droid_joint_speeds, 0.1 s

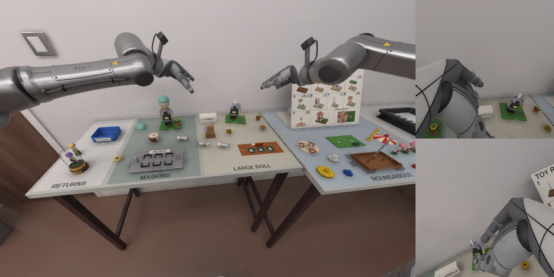R joints 87 93 -74 101 -98 36 -84, 689 -316 273, 47 67 -58, 82 -58 0, 12, tips 15 31 134, 16 71 135, 7 47 80, -11 44 71. L joints 94 52 -74 99 74 -40 96, 741 -24 273, -1 -74 -68, -100 2 0, 80, tips 9 10 133, 19 -112 135, 5 -59 112, -11 -61 117. Torso joints 553. Base. Camera 141 -13 464, 77 -10 -63, -13 -99 0

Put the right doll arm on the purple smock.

[0.00, 0.00, 0.00, 0.00, 0.00, 0.00, 0.00, 0.88, 0.000, 0.000, 0.000, 0.000, 0.000, 0.000, 0.000, 0.000, 0.000, 0.000, 0.000, 0.000, 0.00, 0.00, 0.00, 0.00, 0.00, 0.00, 0.00, 0.30, 0.000, 0.000, 0.000, 0.000, 0.000, 0.000, 0.000, 0.000, 0.000, 0.003, 0.004, -0.020, 0.000, 0.000, 0.000, 0.00]
